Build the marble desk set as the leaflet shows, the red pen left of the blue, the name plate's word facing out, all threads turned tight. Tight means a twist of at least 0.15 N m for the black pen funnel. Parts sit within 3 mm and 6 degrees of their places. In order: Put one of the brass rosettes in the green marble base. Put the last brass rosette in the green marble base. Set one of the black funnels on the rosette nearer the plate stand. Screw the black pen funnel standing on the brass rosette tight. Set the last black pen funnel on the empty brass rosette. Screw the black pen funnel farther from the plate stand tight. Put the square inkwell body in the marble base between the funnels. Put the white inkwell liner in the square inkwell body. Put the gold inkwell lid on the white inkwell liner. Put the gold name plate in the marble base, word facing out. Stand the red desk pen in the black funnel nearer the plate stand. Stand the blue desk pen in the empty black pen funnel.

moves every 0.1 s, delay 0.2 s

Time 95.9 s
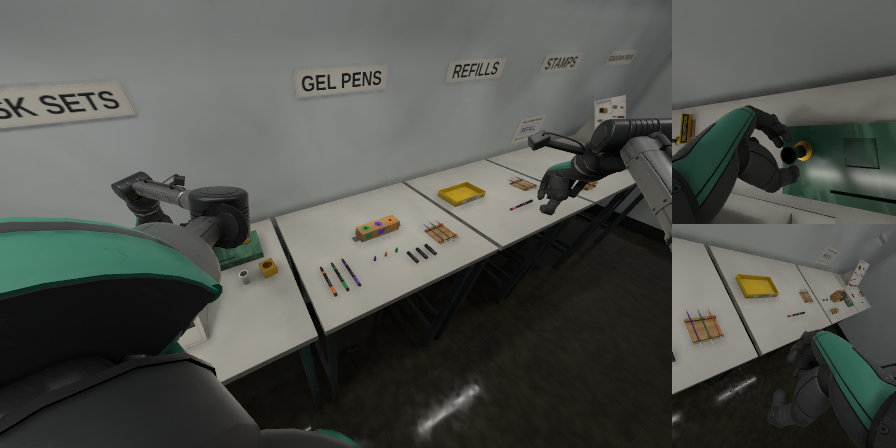C539 R621577360501600500550500587026t516519607i516576608m506543575r490540566l478539560e580543261 L371622377531594484583465456034t515478625i524429626m506429625r490460566l479461560e447560329 E535538

L501500496500447500500
L501500496500448500500
L501499496500448500500e490493501
L502500497501447500500e487491501
L502500497501447500500
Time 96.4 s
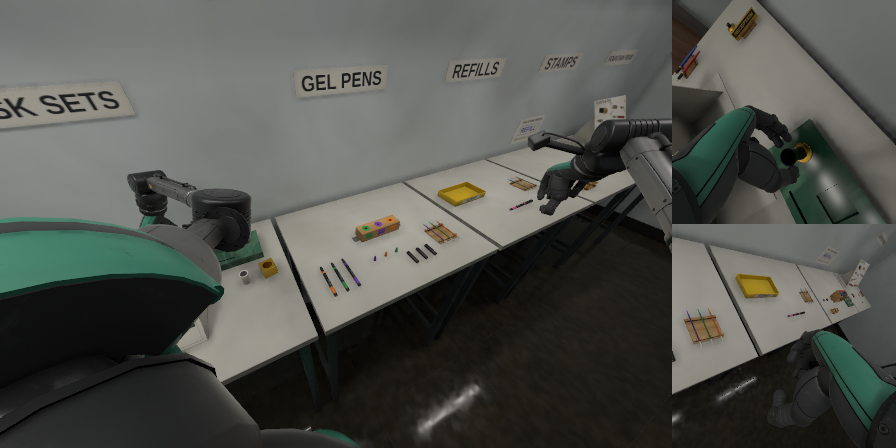C539 R621578360501600500550500587026t516519607i516576608m506543575r490540566l478539560e580543261 L371622376530594516583466545034t514478625i524429626m506429625r490460566l479461560e448561329 E535538

L503500497500448500500
L503500498500448499500t501499500i500503500m500501501
L503500499500451499500i500506500m500504501
L503499499501455500500i500506500m500505500
L503499500501464500500i500506500m500506500
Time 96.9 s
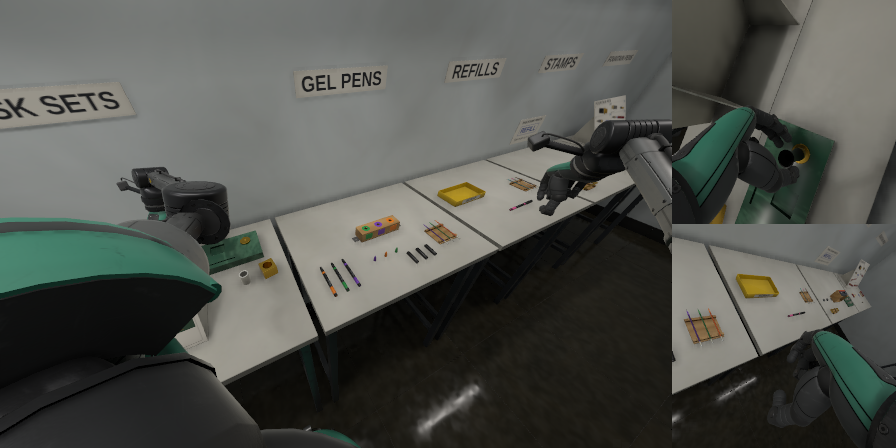C539 R621578360501600500550500587026t516519607i516576608m506543575r490540566l478539560e580543261 L372622376503594534509466594034t514478625i524430626m506430625r490460566l479461560e439557329 E535538

L503500500500475499500i500506500m500506500
L502500500500486499500i500506500m500505500
Li500507500m500506500
Li500507500m500506500
Li500507500m500506500
